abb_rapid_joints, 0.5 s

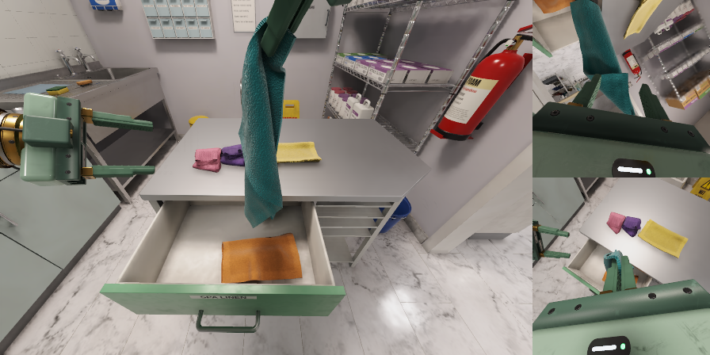R joints 140 25 -71 98 -116 103 4, 508 -10 1210, 55 39 -74, 67 -73 11, 3. L joints 74 83 -37 130 131 -49 -50, 484 202 1070, 47 -80 -36, 73 13 67, 66. Torso joints 181. Base. Head 0 40. Camera 225 0 1222, 77 0 -64, 0 -100 0
T_ROB_R: MoveAbsJ [140.2,24.6,-71.3,98.4,-115.9,103.3,4.4], vmax, fine, tool0;
T_ROB_R: g_MoveTo 3.2;
T_ROB_L: MoveAbsJ [74.2,82.5,-36.7,129.9,131.1,-48.7,-50.4], vmax, fine, tool0;
T_ROB_L: g_MoveTo 65.9;
Set_torso [181.3];
Set_base [0.0,0.0,0.0];
Set_head [0.0,39.9];

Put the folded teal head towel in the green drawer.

T_ROB_R: MoveAbsJ [140.2,24.6,-71.3,98.4,-116.0,103.4,4.5], vmax, fine, tool0;
T_ROB_R: g_MoveTo 1.2;
T_ROB_L: MoveAbsJ [72.5,81.1,-39.4,129.9,131.6,-44.0,-36.4], vmax, fine, tool0;
T_ROB_L: g_MoveTo 68.9;
Set_base [0.2,0.0,0.0];
